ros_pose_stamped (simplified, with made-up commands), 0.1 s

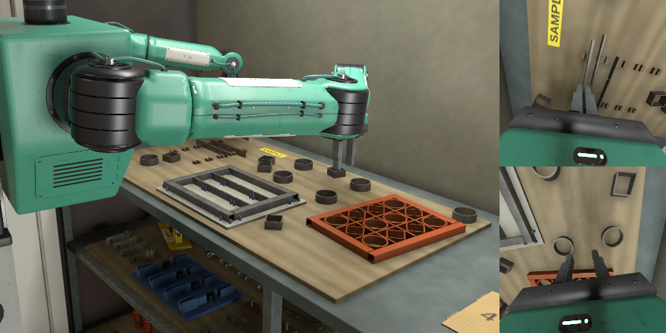R 731 -31 961, -1 0 -100, 99 13 -1, 36. L 689 459 938, 0 0 -100, -99 -16 0, 4. Base. Camera -190 -1064 1422, 50 80 -33, 85 -53 1
right_pose: {position: {x: 0.7307, y: -0.0308, z: 0.9610}, orientation: {x: -0.659, y: -0.752, z: 0.003, w: 0.003}}
right_gripper: {position: 0.0360}
left_pose: {position: {x: 0.6894, y: 0.4590, z: 0.9376}, orientation: {x: -0.761, y: 0.649, z: 0.000, w: 0.001}}
left_gripper: {position: 0.0036}
base: {forward: 0.0000, left: 0.0000, turn_left: 0.000}

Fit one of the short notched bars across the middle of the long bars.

right_pose: {position: {x: 0.7302, y: -0.0309, z: 0.9613}, orientation: {x: -0.659, y: -0.752, z: 0.002, w: 0.002}}
left_pose: {position: {x: 0.6744, y: 0.4326, z: 0.9453}, orientation: {x: -0.796, y: 0.606, z: 0.000, w: 0.000}}
left_gripper: {position: 0.0000}
